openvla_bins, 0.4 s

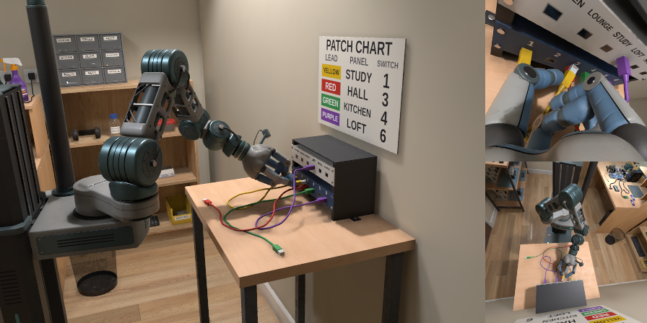R 146 57 1309, 86 51 6, -11 30 -95, 16, tips 0 -18 158, -15 0 129, 0 18 158, 23 0 97. Base. Camera 1372, -4 -95 -30

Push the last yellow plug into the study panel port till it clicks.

130 132 130 127 127 126 26 128 128 128 128 128 128 128 128 128 128 128 128 128 128 128
